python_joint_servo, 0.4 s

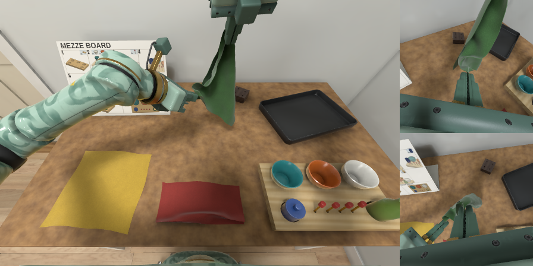R joints 123 23 -89 93 122 -107 97, 548 -69 389, 46 4 -89, 13 -99 2, 2. L joints 69 34 -59 123 71 -81 55, 509 22 252, 55 -57 -61, -72 -69 -1, 2. Torso joints 313. Base. Head 0 52. Camera 151 0 543, 62 0 -78, 0 -100 0
right.servo_j([2.144, 0.405, -1.554, 1.631, 2.137, -1.864, 1.694])
right.gripper.move(0.002)
left.servo_j([1.200, 0.599, -1.032, 2.141, 1.244, -1.416, 0.956])
left.gripper.move(0.002)
torso.move(0.313)
base.move(0.000, 0.000, 0.000)
head.move(0.001, 0.901)

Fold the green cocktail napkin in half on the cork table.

right.servo_j([2.047, 0.482, -1.464, 1.649, 2.120, -1.830, 1.410])
right.gripper.move(0.004)
left.servo_j([1.301, 0.637, -1.019, 2.030, 1.543, -1.425, 0.728])
left.gripper.move(0.004)
